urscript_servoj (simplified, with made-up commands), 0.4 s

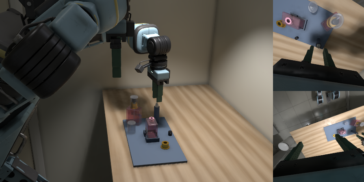R joints 160 44 -86 106 -52 110 -110, 393 -204 1156, 0 0 -100, 0 100 0, 110. L joints 136 28 -101 92 102 -86 77, 544 126 922, 1 1 -100, -26 97 0, 32. Torso joints 345. Camera 407 -935 1379, 5 93 -38, 100 -5 0
right: servoj([2.8011, 0.7685, -1.5067, 1.8584, -0.9148, 1.9166, -1.9160])
right: rq_move(0)
left: servoj([2.3689, 0.4892, -1.7630, 1.6057, 1.7827, -1.4947, 1.3492])
left: rq_move(180)
set_torso([0.345])

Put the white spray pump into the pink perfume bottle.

left: servoj([2.3438, 0.4919, -1.7706, 1.6142, 1.7581, -1.4735, 1.3558])
left: rq_move(206)
